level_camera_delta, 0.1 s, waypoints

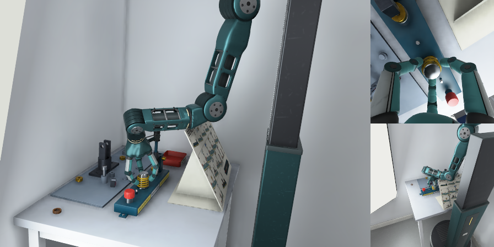R -112 494 1108, 20 98 7, 28 1 -96, 43, tips 0 -31 153, 24 14 153, -26 15 153. Base. Camera 563, 2 25 97, 100 -8 0

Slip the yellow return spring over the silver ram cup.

R502501501500500499509t500496500i506503500m496502500 B500500500
